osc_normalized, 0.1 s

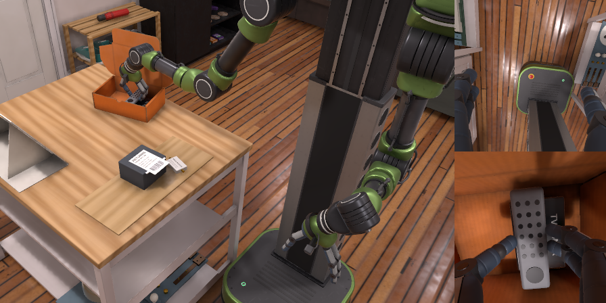R 58 -825 63, -19 -6 -98, -30 95 0, 35, tips 0 -25 145, 12 27 147, -12 27 146. L 365 173 118, 5 0 -100, 4 -100 0, 126, tips 0 75 145, 12 -74 147, -12 -74 147. Base. Camera 1098 394 1051, -64 -45 -63, -61 79 6

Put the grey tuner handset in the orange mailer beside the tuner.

[-0.001, 0.001, -0.027, 0.000, 0.000, 0.000, 0.68, 0.000, 0.000, 0.000, 0.000, 0.000, 0.000, 0.000, 0.000, 0.000, 0.000, 0.000, 0.000, 0.000, 0.000, 0.000, -1.00, 0.000, 0.000, 0.000, 0.000, 0.000, 0.000, 0.000, 0.000, 0.000, 0.000, 0.000, 0.000]
